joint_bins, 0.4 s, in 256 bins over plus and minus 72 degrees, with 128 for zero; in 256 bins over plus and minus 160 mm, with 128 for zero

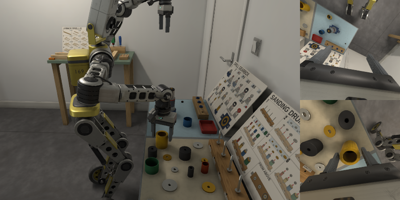R joints 80 104 -91 116 88 -79 -42, 277 -475 51, 0 0 -100, -81 58 0, 67. L joints 151 -17 -138 37 -9 110 -139, 401 -47 452, 0 0 -100, 0 100 0, 110. Torso joints 371. Base. Camera 38 -1248 613, 21 88 -43, 97 -23 0

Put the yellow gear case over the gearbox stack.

128 128 128 128 128 128 128 102 128 128 128 128 128 128 128 255 128 128 128 128
